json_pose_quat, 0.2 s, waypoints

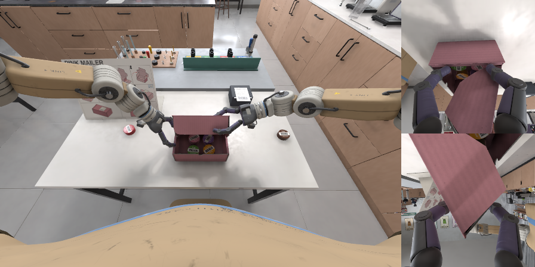R 416 -60 181, -3 91 -41, -100 1 10, 54, tips 0 -35 146, 0 36 146. L 411 117 96, 0 -44 -90, 100 0 0, 70, tips 0 44 146, 0 -43 146. Base. Head 0 56. Camera 90 0 592, 56 0 -83, 0 -100 0
{"right": {"position": [0.416, -0.060, 0.181], "rotation": [0.356, -0.571, 0.614, 0.411], "gripper": 0.054, "thumb": [0.000, -0.035, 0.146], "index": [0.000, 0.036, 0.146]}, "left": {"position": [0.411, 0.117, 0.096], "rotation": [0.161, 0.689, 0.688, -0.163], "gripper": 0.070, "thumb": [0.000, 0.044, 0.146], "index": [0.000, -0.043, 0.146]}, "base": [0.000, 0.000, 0.000], "head": [0.002, 0.976]}

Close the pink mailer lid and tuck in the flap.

{"right": {"position": [0.415, -0.060, 0.178], "rotation": [0.356, -0.579, 0.613, 0.404], "gripper": 0.040, "thumb": [0.000, -0.034, 0.146], "index": [0.000, 0.033, 0.146]}, "left": {"position": [0.410, 0.118, 0.089], "rotation": [0.157, 0.689, 0.689, -0.161], "gripper": 0.074, "thumb": [0.000, 0.045, 0.146], "index": [0.000, -0.044, 0.147]}, "base": [0.000, 0.000, 0.001], "head": [0.002, 0.975]}
